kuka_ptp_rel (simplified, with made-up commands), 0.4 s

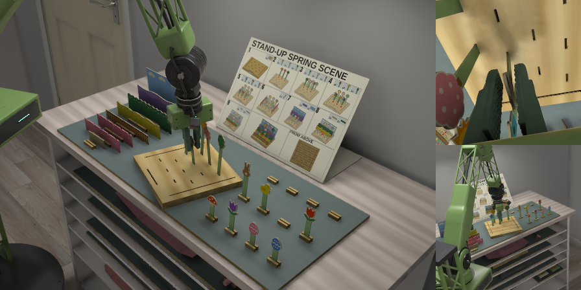R joints -11 38 121 5 18 52, 725 141 75, 3 3 -100, -71 -70 -5, 16. Torso joints 696. Base. Camera 1149 -917 806, -27 80 -53, 95 32 1

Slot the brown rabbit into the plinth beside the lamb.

PTP_REL {A1 0.44, A2 -4.49, A3 -1.88, A4 -1.07, A5 6.39, A6 0.48}
